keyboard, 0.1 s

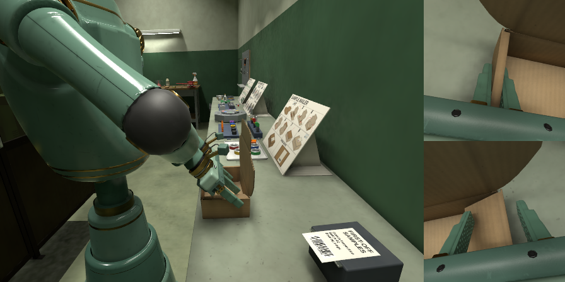R 58 354 572, 71 71 1, 1 0 -100, 61. L 50 392 772, 68 73 1, 0 1 -100, 9. Base. Camera 419, -1 31 95, 100 3 0

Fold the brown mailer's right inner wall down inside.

R> f9 s4 x20 L> x9
